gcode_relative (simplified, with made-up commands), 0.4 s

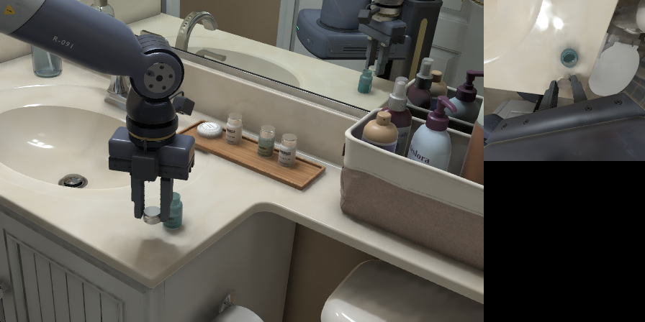R 148 -488 50, 0 0 -100, -32 -95 0, 27. Camera -612 -444 578, 85 -19 -50, -18 -98 7

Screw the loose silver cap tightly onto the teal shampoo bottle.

G91 G1 X0.6 Y-0.7 Z37.0 A-1.1 B0.3 C27.3 S0.5
